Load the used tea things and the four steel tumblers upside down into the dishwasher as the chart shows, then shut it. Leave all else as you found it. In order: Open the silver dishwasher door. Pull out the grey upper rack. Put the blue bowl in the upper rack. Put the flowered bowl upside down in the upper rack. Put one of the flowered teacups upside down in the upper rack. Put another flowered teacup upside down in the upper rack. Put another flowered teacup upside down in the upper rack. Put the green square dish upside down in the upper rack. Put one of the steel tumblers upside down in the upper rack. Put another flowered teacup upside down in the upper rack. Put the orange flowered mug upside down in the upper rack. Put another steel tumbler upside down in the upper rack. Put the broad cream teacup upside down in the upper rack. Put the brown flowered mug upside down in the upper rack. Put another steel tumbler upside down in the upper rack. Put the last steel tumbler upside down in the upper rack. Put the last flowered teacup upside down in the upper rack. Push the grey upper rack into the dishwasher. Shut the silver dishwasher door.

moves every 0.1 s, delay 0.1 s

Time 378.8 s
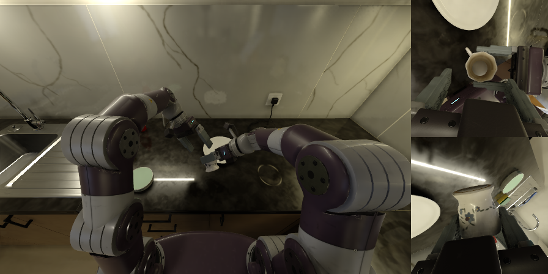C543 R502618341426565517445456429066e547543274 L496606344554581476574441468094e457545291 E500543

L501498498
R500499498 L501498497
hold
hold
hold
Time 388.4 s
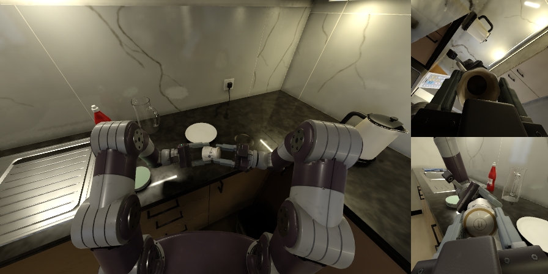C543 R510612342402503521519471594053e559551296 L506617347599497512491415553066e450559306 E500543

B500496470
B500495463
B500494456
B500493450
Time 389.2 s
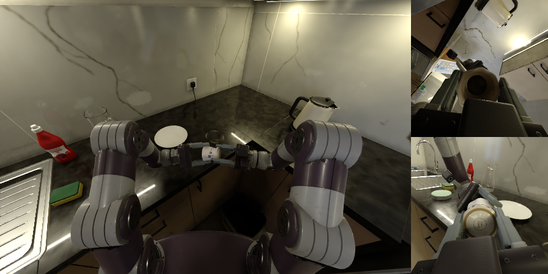C543 R510612342402503521519471594053e559551296 L506617347599497512491415552066e450559306 E500543

B500489424
B500489421
B500489418
B500488416
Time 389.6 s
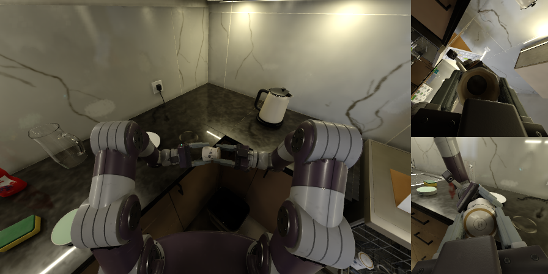C543 R510612342402503521519471594053e559551296 L506617347599497512491415552066e450559306 E500543

B500487414
B499488413
B499488413
B500488414
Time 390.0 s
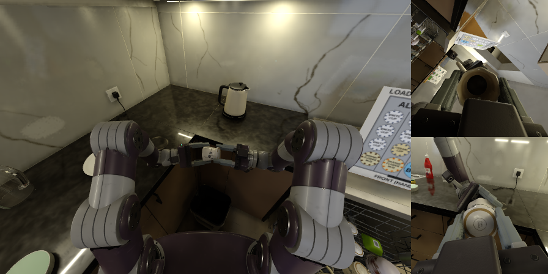C543 R510612342402503521519471594053e556551297 L506617347599497512491415552066e447559304 E500543

B500488415
B500488415
B500488417
B500488420
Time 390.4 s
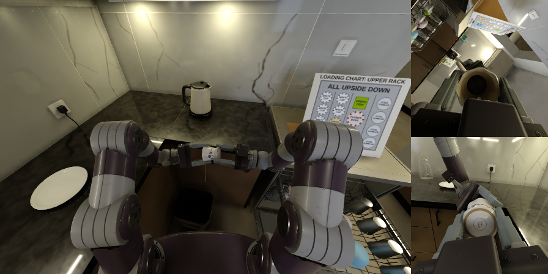C543 R510612342402503521519471594053e556551297 L506617347599497512491415552066e447559305 E500543

B499489423
B499490428
B500491431
B500491438
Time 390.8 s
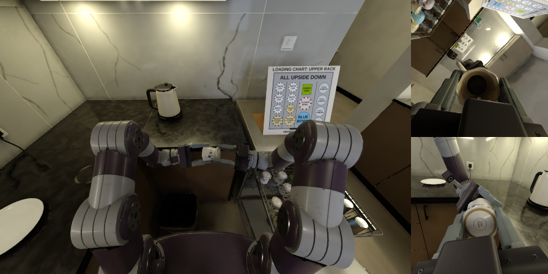C543 R510612342402503521519471594053e557551297 L506617347599497512491415552066e448559305 E500543

B500492443
B500492448
B500494455
B500495462
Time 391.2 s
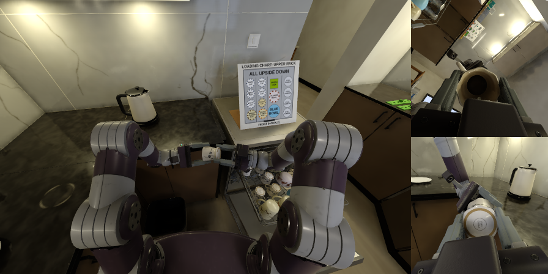C543 R510612342402503521519471594053e558551296 L506617347599497512491415552066e450559306 E500543

B500496467
B500496475
B500497483
B500498490
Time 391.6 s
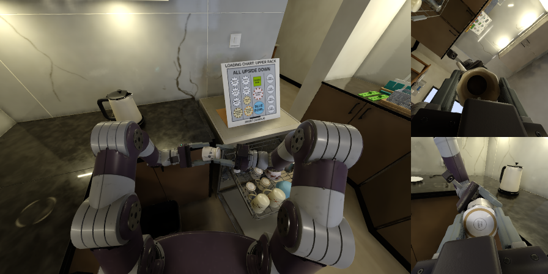C543 R510612342402503521519471594053e558551296 L506617347599497512491415552066e449559306 E500543

hold
hold
hold
hold
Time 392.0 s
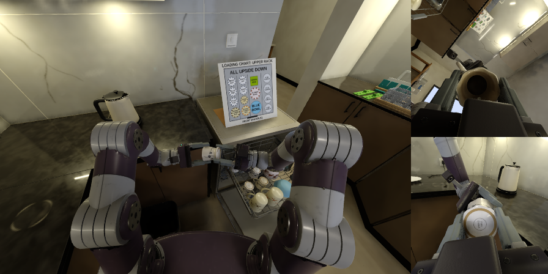C543 R510612342402503521519471594053e559551296 L506617347599497512491415552066e450559306 E500543

hold
R500501499 L500501499
R500506499e500507500 L500506499500500500500e500507500
R500513499e500514500 L500512499e500514499
R500515499e500517499 L500515499e500516499
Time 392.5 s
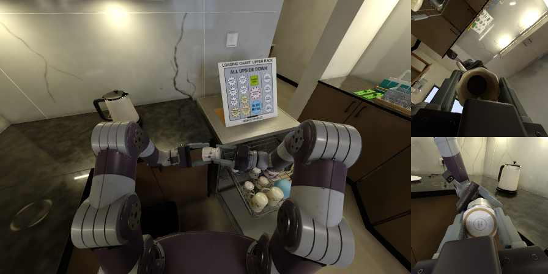C543 R510612342402503521519471594053e559552296 L506617347599497512491415552066e450559307 E500543

R500511499e500512499 L500510499e500512500
hold
hold
hold
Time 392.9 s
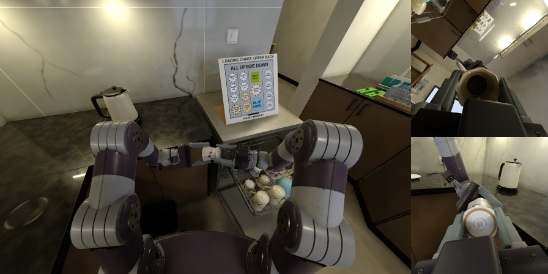C543 R510612342402503521519471594053e559551296 L506617347599497512491415552066e450559306 E500543

hold
L500500499500500500528
hold
hold
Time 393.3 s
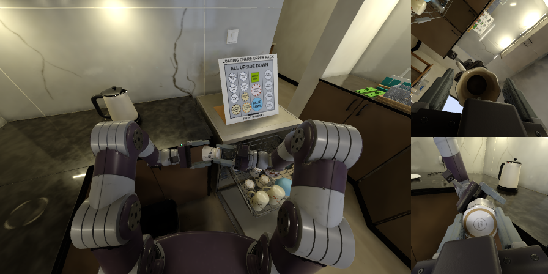C543 R510612342402504521519471594053e559551296 L506617347599498512491415552094e450559306 E500543

hold
R501499499 L499499499
R514506504498501497500 L490499498
R531515510494503493500 L478499496
R536530522489506488500 L468500495
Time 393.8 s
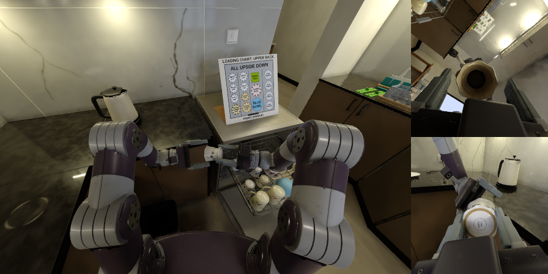C543 R514614343403507522519473594053e560552296 L503617347599498512491415553094e449559306 E500543

R532543534485509483500 L463500495
R530550539483510480500 L467500496
R533552538482510478500 L476500497
R538552533482510478500 L488500497
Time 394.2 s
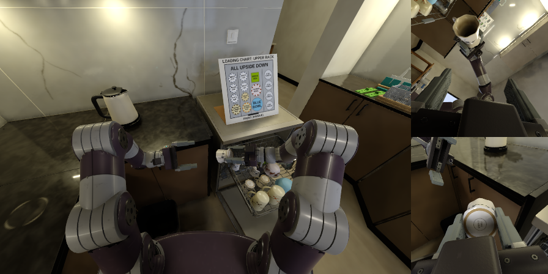C543 R527630355409531527524486596053e566556302 L490617345599498513491415552094e441559305 E500543

R542551529483511478500
R546552525482511478500
R547550521482511478500
R550550518482511478500
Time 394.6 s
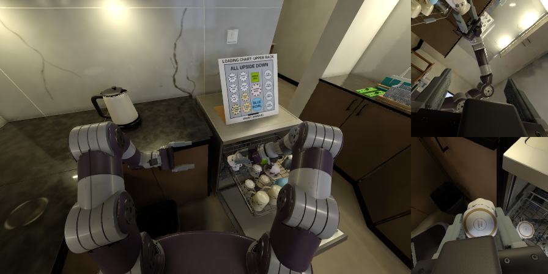C543 R546654369430567525538504593053e570563310 L487617345599498512492415553094e439559305 E500543

R551549514483510478500 L499499499
R545551511485509480500
R535554508487508483500
R515552507491506488500
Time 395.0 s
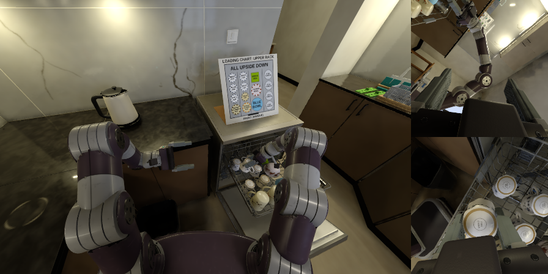C543 R566676375455588514552513584053e574575319 L487617344599498512492415553094e439559305 E500543

R497547505
R487540504
R486534503
R490521502
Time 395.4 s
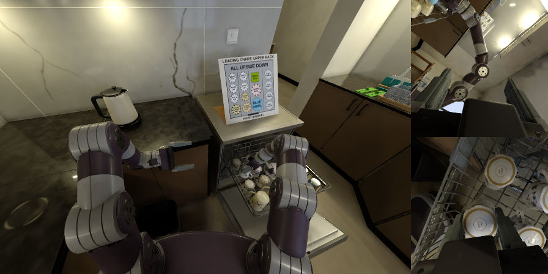C543 R565695378462592511556514582053e573589327 L487617344599498512492415553094e439559305 E500543

R496508500
hold
hold
hold
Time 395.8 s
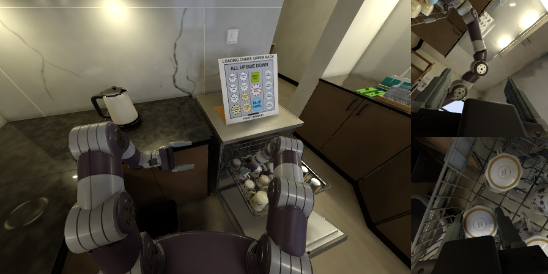C543 R563699378462592511556513582053e572593329 L487617344599498512492415553094e439559305 E500543

R499501499
R498503498
R498504497
R498504498
R499504499
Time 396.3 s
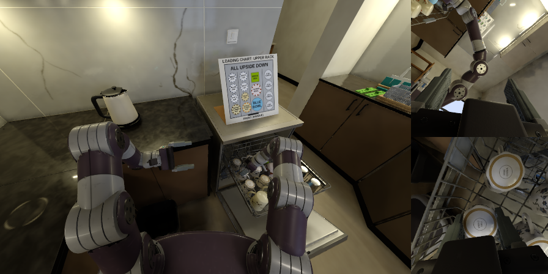C543 R563700377462592511556513582053e572594329 L487617344599498512492415553094e439559305 E500543

R500504499
R500505499
R500505499
R500505499
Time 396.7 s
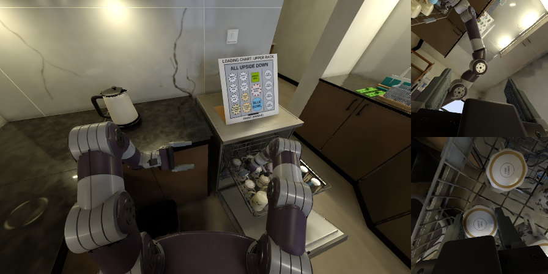C543 R563703377462592511556513582053e572596329 L487617344599498512492415553094e439559305 E500543

R500504499
R500504499
R500499499
hold
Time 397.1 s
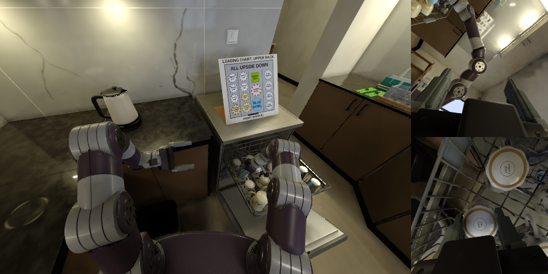C543 R563704378462592511556514582053e572597330 L487617345599498512491415552094e439559305 E500543

hold
hold
hold
hold
R500499499500500500516
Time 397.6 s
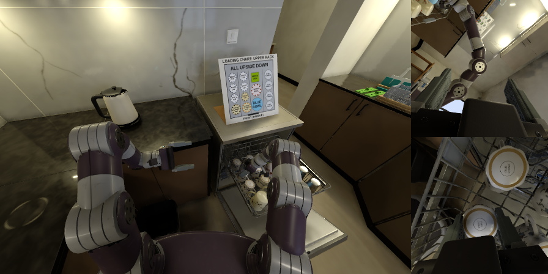C543 R563704377462592511556513582053e572597330 L487617344599498512492415553094e439559305 E500543

hold
hold
hold
R501495499
R503489498
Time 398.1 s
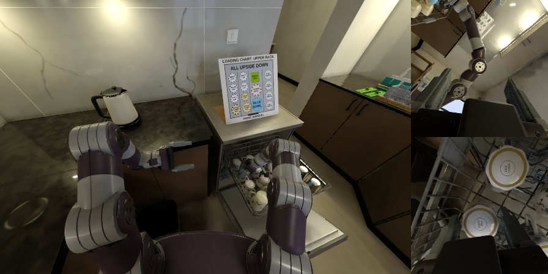C543 R563704377462592511556513582069e572597330 L487617344599498512492415553094e439559305 E500543

R506482497
R508475497
R509471497
R509470497
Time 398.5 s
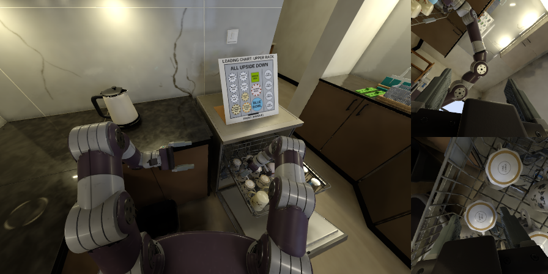C543 R565697377462592512556513582069e573591328 L487617344599498512492415553094e439559305 E500543

R507477497
R503488499
hold
hold
